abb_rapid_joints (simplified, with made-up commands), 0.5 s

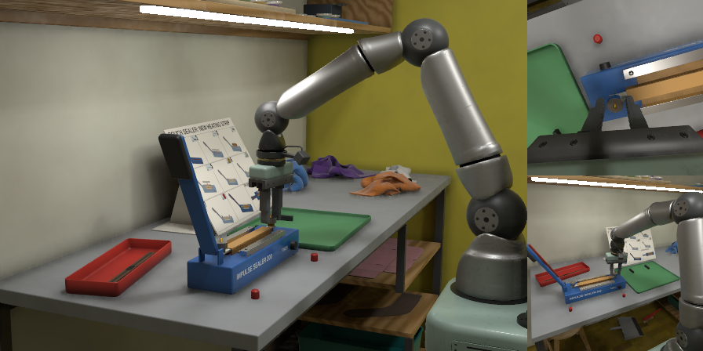R joints 14 21 21 104 -9 57 -158, 524 30 92, 0 0 -100, 18 98 0, 33. Torso joints 387. Camera -116 1472 452, 41 -90 -17, -91 -42 1
MoveAbsJ [13.6,20.7,21.3,103.9,-9.1,56.9,-157.9], v10, fine, tool0;
g_MoveTo 33.1;
Set_torso [387.1];

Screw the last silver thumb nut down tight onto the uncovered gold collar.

MoveAbsJ [12.6,20.6,20.1,103.9,-8.7,56.9,-152.6], v10, fine, tool0;
g_MoveTo 0.1;
